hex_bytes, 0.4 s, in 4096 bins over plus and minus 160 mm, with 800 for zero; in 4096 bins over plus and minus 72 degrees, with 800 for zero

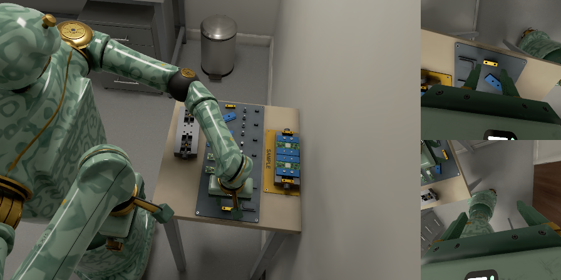R -148 649 228, 0 100 0, -13 0 -99, 110. L 60 896 379, 0 100 1, -99 0 10, 42. Base. Camera 1804, 1 83 55, 100 -1 0

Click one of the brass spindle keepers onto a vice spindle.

80080080080080080000082E7F087A8067FE7FA9D5800800800
